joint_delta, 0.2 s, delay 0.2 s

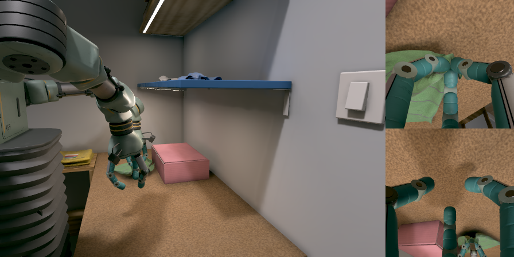R joints 117 46 -125 124 -108 68 105, 445 -199 119, 15 13 -98, -64 76 0, 44, tips 0 -30 147, 26 15 147, -26 15 147. L joints 98 29 -110 106 -111 79 -51, 478 95 64, 3 -9 -100, -26 -96 8, 1, tips 0 9 143, 7 -3 143, -8 -3 143. Torso joints 306. Base. Camera 406 -870 385, 30 94 -17, 95 -31 1

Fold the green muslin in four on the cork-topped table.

Ri500500500m500500500 L485444510499478497559507t500485491i479511484m522511484 B500500500
